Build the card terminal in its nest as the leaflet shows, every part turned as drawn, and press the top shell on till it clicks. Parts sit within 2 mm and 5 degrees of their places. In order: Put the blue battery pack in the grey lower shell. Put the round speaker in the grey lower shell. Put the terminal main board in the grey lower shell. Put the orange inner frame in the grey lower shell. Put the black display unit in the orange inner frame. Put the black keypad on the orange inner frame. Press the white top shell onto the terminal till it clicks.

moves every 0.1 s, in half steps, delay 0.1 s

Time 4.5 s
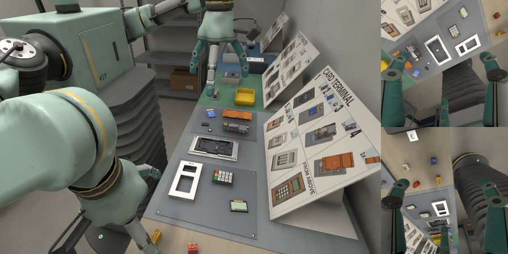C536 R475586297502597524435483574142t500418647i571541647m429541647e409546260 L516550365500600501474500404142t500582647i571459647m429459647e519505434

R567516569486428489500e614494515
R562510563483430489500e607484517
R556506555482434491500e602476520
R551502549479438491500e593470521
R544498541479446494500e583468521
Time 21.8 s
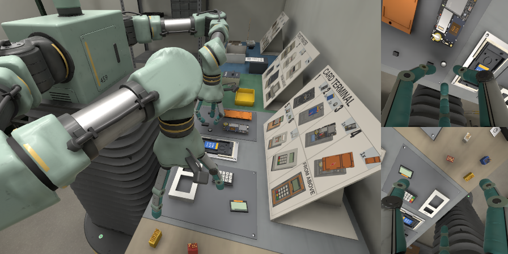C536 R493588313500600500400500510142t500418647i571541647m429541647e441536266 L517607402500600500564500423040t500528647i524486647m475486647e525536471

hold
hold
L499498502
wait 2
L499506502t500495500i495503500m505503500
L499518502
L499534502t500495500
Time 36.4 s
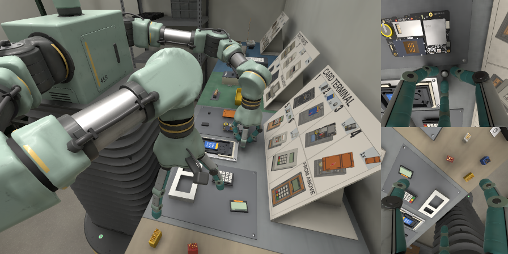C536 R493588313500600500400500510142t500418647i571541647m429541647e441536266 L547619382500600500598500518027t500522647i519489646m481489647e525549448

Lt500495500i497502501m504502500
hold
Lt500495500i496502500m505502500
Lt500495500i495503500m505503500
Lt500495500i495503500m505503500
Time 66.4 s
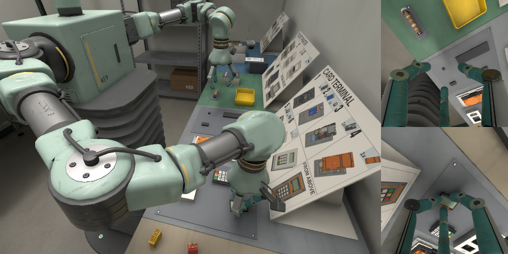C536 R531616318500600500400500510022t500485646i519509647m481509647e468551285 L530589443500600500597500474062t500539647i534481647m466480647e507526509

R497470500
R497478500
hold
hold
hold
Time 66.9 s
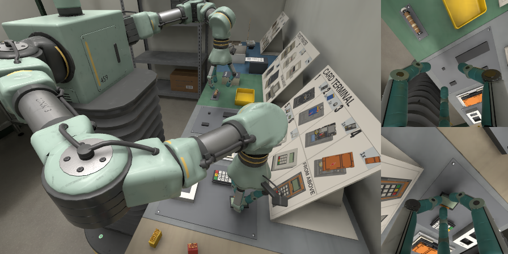C536 R531613318500600500400500510021t500486645i519508647m481508647e468549285 L530589443500600500597500474062t500539647i534481647m466480647e507526509

hold
R497490500
R497480503500496500500
R495466522499484502500
R494454546499470502500
R493456582499448502500
R492462612499428502500
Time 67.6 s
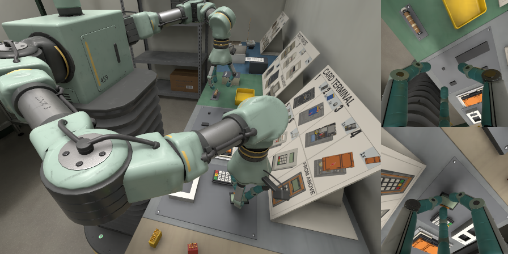C536 R531609321500600500400500502021t500486645i519508647m481508647e470545286 L530589443500600500597500474062t500539647i534481647m466480647e507526509

R490476631500412503500
R489486635500402503500
R490492633500398503500
R489496632502396501500
R489496635502396501500
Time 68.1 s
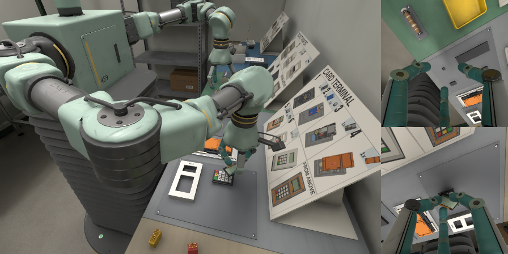C536 R530605344499600499415498448021t500486645i519508647m481508647e480540298 L530589443500600500597500474062t500539647i534481647m466480647e507526509

R488498636503400503500
R489502635503408503500
R488508626502422504500
R492516596502442501500e534516576
R493522563500462500500e521522553
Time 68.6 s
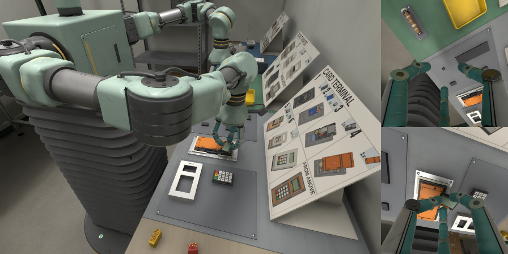C536 R528606369497600499459498409021t500486645i519508647m481508647e489538314 L530589443500600500597500474062t500539647i534481647m466480647e507526509

R495524532e510526529
R496520512e504518514
R497512503
R497506500
hold
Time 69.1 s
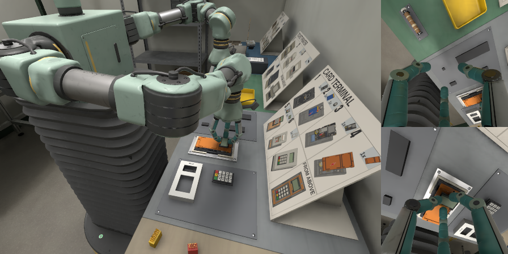C536 R528610375498600498471498404021t500486645i519508647m481508647e491542317 L530589443500600500597500474062t500539647i534481647m466480647e508526509

hold
hold
hold
R496502499
R496506499
R496510499500498500500
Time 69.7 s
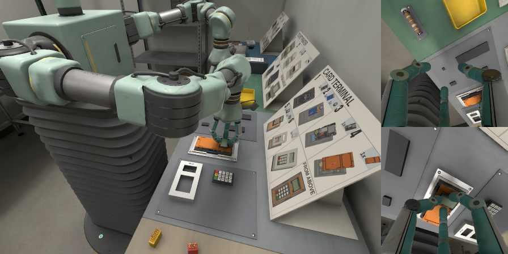C536 R528610375498600498471498404021t500486645i519508647m481508647e491542317 L530589443500600500597500474062t500539647i534481647m466480647e507526509

R496510499
R497508497
R497506497
hold
hold
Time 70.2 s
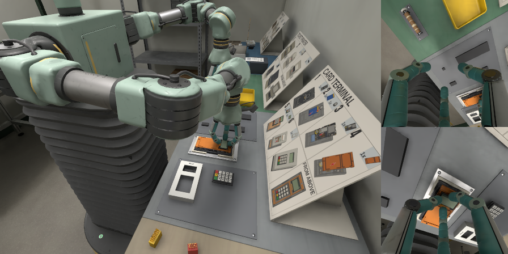C536 R528612375498600498471498404020t500486645i519507647m481507647e491543318 L530589443500600500597500474062t500539647i534481647m466480647e507526509

R497502497
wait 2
Rt500504498i487496494m513497494
Rt500498500i493500497m506500497
Rt500490501i501504499m499505499
Rt500488502i504506500m496506500
Rt500487501i504507500m496507500
Rt500494500i505507500m496505500
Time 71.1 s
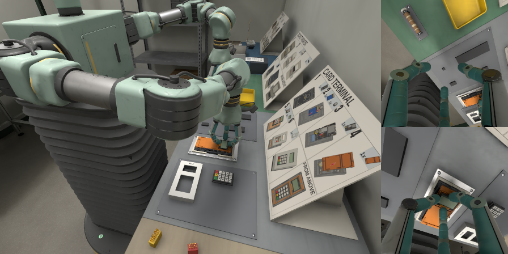C536 R528612375498600498471498404030t500477647i520509646m479510646e491543318 L530589443500600500597500474062t500539647i534481647m466480647e508526509

Rt500498500i504506501m497504500
Rt500501500i504505501
R497494500i502503501
R497488500500498500500i502501501
R497474495500490500500
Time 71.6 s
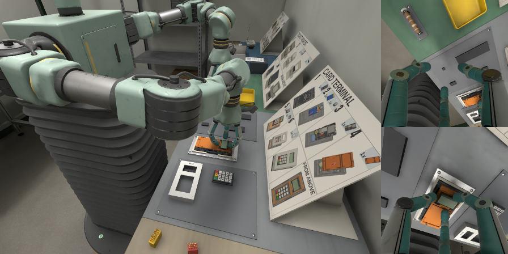C536 R528612375497600498471498404039t500473646i524516646m476515646e491543318 L530589443500600500597500474062t500539647i534481647m466480647e508526509

R494458488502474501500i500498500m501499500
R491448472503450500500i499498500
R485446452503424500500i498498500
R480454435503404500500
R477466423503394500500
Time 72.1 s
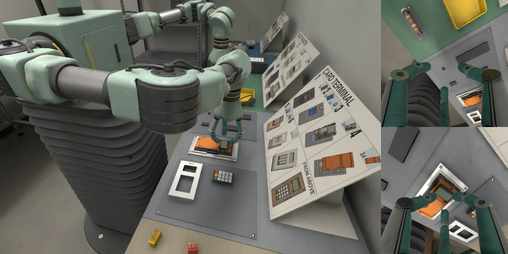C536 R526604370498600499503499400038t500474646i523514647m477514646e489535312 L530589443500600500597500474062t500539647i534481647m466480647e507526509

R477478420503388500500
R477486420503386500500
R475492419503384500500
R475494416503386500500
R475498416503390500500e456482439
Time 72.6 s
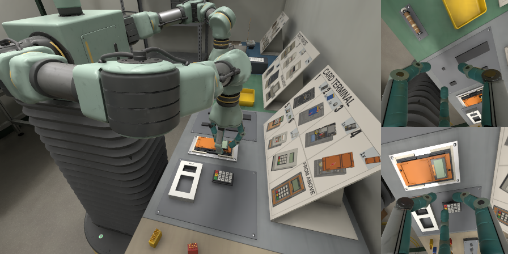C536 R522602355499600499568500427037t500474646i523513647m477514646e481528300 L530589443500600500597500474062t500539647i534481647m466480647e507526509

R475500416501400498500e455488441
R478504426500418500500e462494452
R481510444500440500500
R487512462500462500500
R492514481
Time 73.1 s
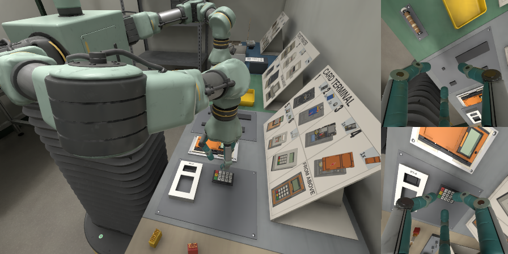C536 R519603343500600500595500469037t500474646i523513647m477514646e474527291 L530589443500600500597500474062t500539647i534481647m466480647e507526509

R495512491
R497506497500496500500
hold
hold
hold
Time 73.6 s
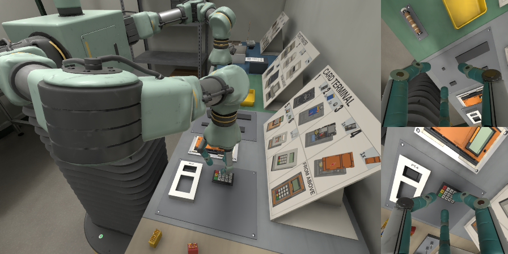C536 R519605341500600500596500474037t500474646i523513647m477514646e474528290 L530589443500600500597500474062t500539647i534481647m466480647e507526509

R498504499t500495500i504502500m496502500
R498512499t500491500i508504500m492504500
R498526499
R498538499i505503500
R498544499
R498542499
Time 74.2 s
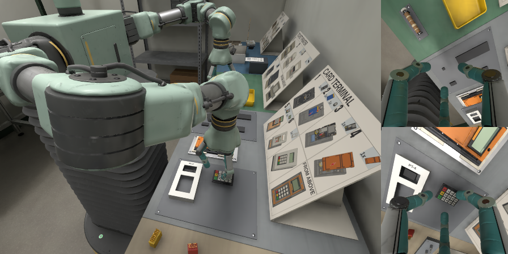C536 R519610341500600500596500473054t500465646i530517647m470518646e474531290 L530589443500600500597500474062t500539647i534481647m466480647e507526509

R498534499
R498524499
R498516499
R498512499
hold
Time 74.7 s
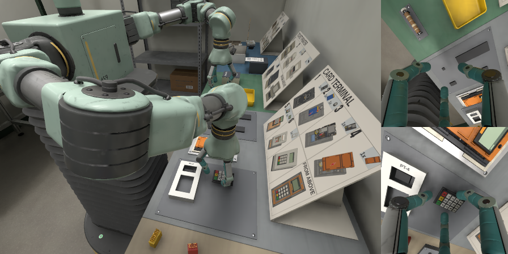C536 R519615341500600500596500473055t500465646i531518647m469518646e475534291 L530589443500600500597500474062t500539647i534481647m466480647e507526509

hold
hold
hold
Rt500504500i496498500m503498500
Rt500512500i489494500m510494500
Ri489494500
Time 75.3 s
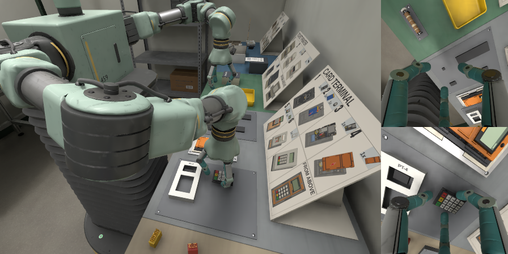C536 R519616341500600500596500473048t500469647i527516647m472516646e475534291 L530589443500600500597500474062t500539647i534481647m466480647e507526509

Rt500512500i489494500m510494500
Rt500512500i494497500m504498500
Rt500501499i495498497m504499498
Rt500501498i491496495m508497496
Rt500499497
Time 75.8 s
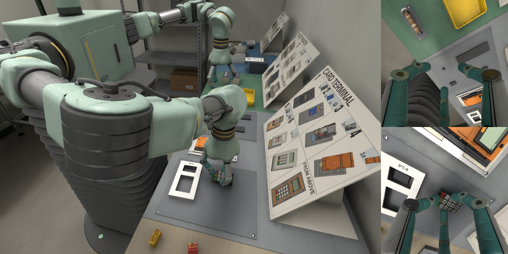C536 R519615341500600500596500473032t500480646i522511647m476512647e475534291 L530589443500600500597500474062t500539647i534481647m466480647e507526509

Rt500501498
R497492500t500502499i490497496m510496496
R497486500t500503499i489497496m511496496
R497478500t500503499i488496495m512496495
R497472500
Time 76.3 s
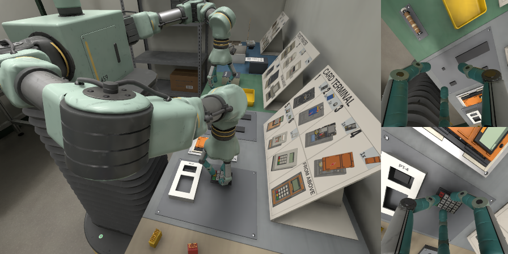C536 R519614341500600500596500473029t500482644i522508646m476510646e475534291 L530589443500600500597500474062t500539647i534481647m466480647e507526509

R497470500m512497496
R497472500
R498478499
R498486499
hold
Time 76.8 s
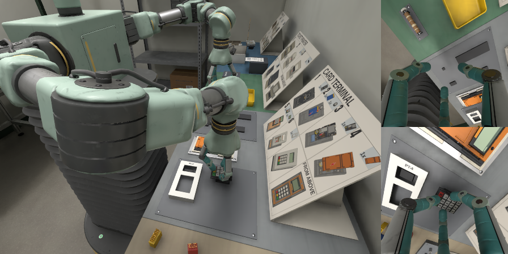C536 R519610341500600500596500473029t500482644i522508646m476510646e474531290 L530589443500600500597500474062t500539647i534481647m466480647e507526509

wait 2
R497492500
R497484503
R493472518500502500500
R490464538
R481464577500502503500
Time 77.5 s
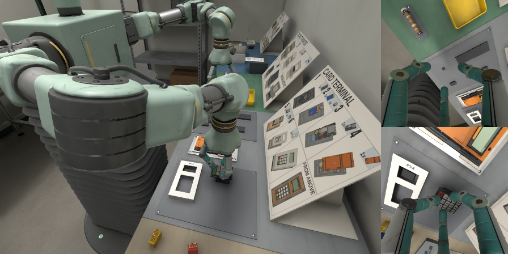C536 R519608342500600500596500473029t500482644i522508646m476510646e475529291 L530589443500600500597500474062t500539647i534481647m466480647e507526509

R478470613500504503500
R473480642501504506500
R470490653501504506500
R469502644501504506500
R474510622
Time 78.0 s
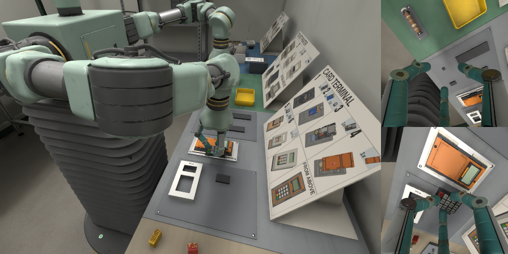C536 R515604364497600500596503471029t500482644i522508646m476510646e485528306 L530589443500600500597500474062t500539647i534481647m466480647e507526509

R481518585
R487524551502502501500
R491522524
R495518509
hold
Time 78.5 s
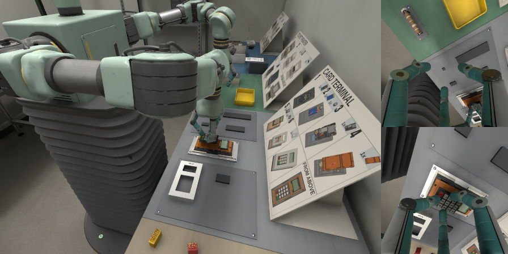C536 R512608378495600500595504469029t500482644i522508646m476510646e489531314 L530589443500600500597500474062t500539647i534481647m466480647e508526509

R498504499
hold
hold
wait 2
R496504499
R496508499
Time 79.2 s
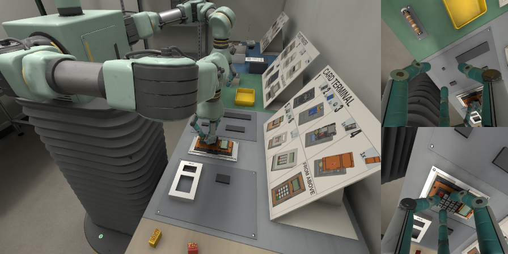C536 R513609378496600501595504469029t500482644i522508646m476510646e489532314 L530589443500600500597500474062t500539647i534481647m466480647e507526509

R496512499
R497512500
R498510499
R498508499
hold
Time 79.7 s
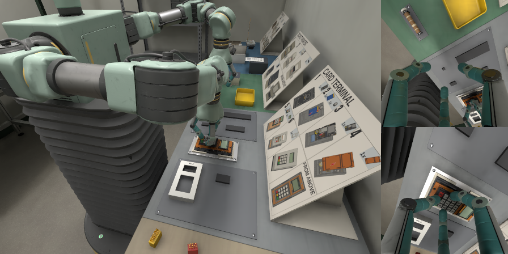C536 R512611378495600501595504470029t500482644i522508646m476510646e489534314 L530589443500600500597500474062t500539647i534481647m466480647e507526509

hold
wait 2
Rt500498501i492499497m509499497
Rt500492502i499503499m502503499
Rt500487503i504506501m498505501
Rt500487503i505507501m497506501
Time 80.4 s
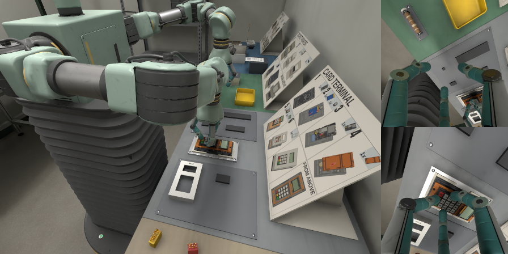C536 R512612378495600500595504469035t500476645i523510646m476512646e490534314 L530589443500600500597500474062t500539647i534481647m466480647e507526509

Ri505507501m497505501
Rt500498500i504506500
hold
Ri501500500m499500500
R496490499i499498500m500499500
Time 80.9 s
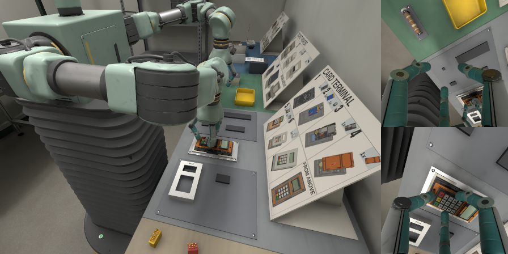C536 R513612378496600501595504469048t500469646i528517646m473517647e490534314 L530589443500600500597500474062t500539647i534481647m466480647e507526509

R497482497500502500500
R493464492500514500500
R489452481498532499500
R480448461497558497500
R468454441497580497500
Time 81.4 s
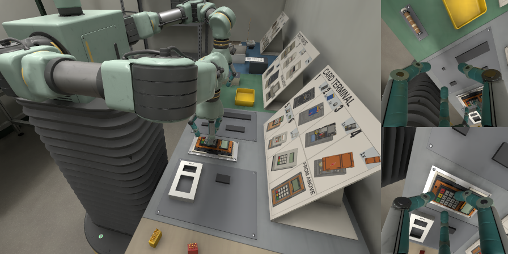C536 R511606376496600500591504458046t500469646i527515646m473516647e488531312 L530589443500600500597500474062t500539647i534481647m466480647e507526509

R462464426497598497500
R459476421497606497500
R459484421497610497500
R460492422497612497500
R459496421497612497500
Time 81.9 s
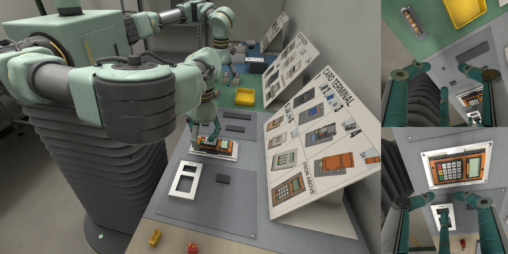C536 R505602362498600501547501412046t500469646i527515646m473516647e480531298 L530589443500600500597500474062t500539647i534481647m466480647e507526509

R458498418497610497500
R457500419498602499500e438532424
R459502423498588499500
R468506438500566497500
R475512454498546499500
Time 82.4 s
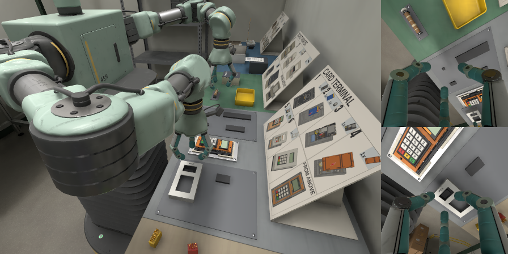C536 R498602348499600500487500401046t500469646i527515646m473516647e469536285 L530589443500600500597500474062t500539647i534481647m466480647e507526509

R484514475
R492514488
hold
R497504497500502500500
hold
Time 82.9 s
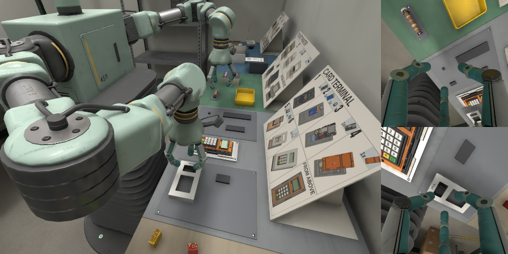C536 R496605345500600500476500403046t500469646i527515646m473516647e466538282 L530589443500600500597500474062t500539647i534481647m466480647e507526509

hold
hold
hold
R499504502t500491500i507504500m493504500
R499510502t500483500i515509500m485508500
R499516502t500479500i518511500m482510500
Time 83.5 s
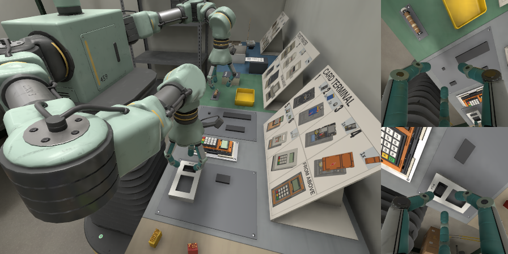C536 R496605345500600500475500403059t500462647i532518647m468519647e466538282 L530589443500600500597500474062t500539647i534481647m466480647e507526509

R499518502i514508500
R499520502
R497520500
R497520500
R497520500m499501500
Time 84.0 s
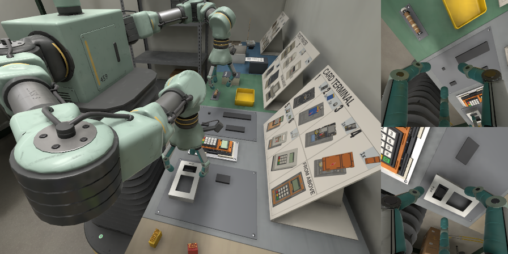C536 R496609345500600500475500403089t500447646i546526647m455526647e466541282 L530589443500600500597500474062t500539647i534481647m466480647e507526509

R497520500
R497520500
R497520500
R497518500
R497516500
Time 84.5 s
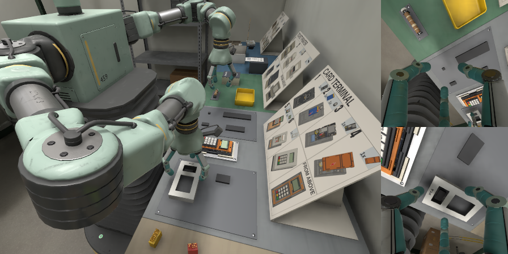C536 R496613345499600500475500403090t500447646i546526647m454526647e466543283 L530589443500600500597500474062t500539647i534481647m466480647e507526509

R498512499
hold
hold
hold
R497498500
hold
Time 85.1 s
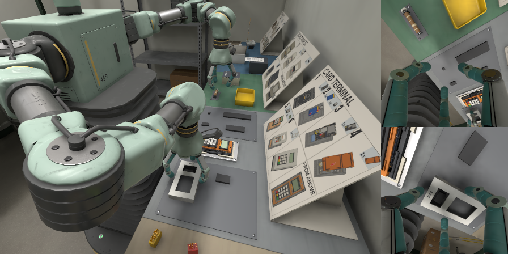C536 R496615345500600500475500403090t500447646i546526647m454526647e466545283 L530589443500600500597500474062t500539647i534481647m466480647e507526509

hold
Rt500505500i496498500m504498500
hold
Rt500505500i496498500m504498500
Rt500505500i496497500m504497500
Rt500505500i496497500m504497500
Rt500505500i496497500m504497500
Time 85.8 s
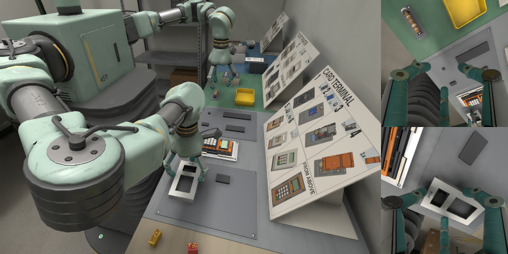C536 R496615345500600500475500403078t500454647i541523647m459523647e466545283 L530589443500600500597500474062t500539647i534481647m466480647e507526509

Rt500501500i499500500m501500500
Rt500503499i495498499m505497499
Rt500505499i492496499m508496499
hold
R498496499t500507500i491495499m509495499
R498494499t500506499i490495498m510495498
R498486499t500506499i489495498m511495498
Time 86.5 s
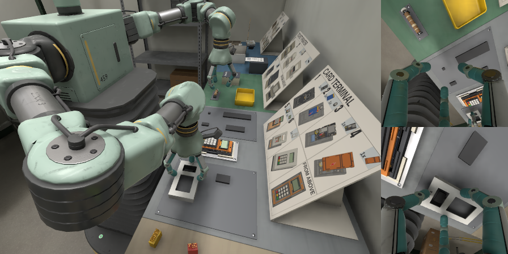C536 R496615345500600500475500403068t500460646i538520646m462520647e466544283 L530589443500600500597500474062t500539647i534481647m466480647e508526509

R497478500t500506499i488495498m512495498
R497470500
R497470500
R498474499
R498482499
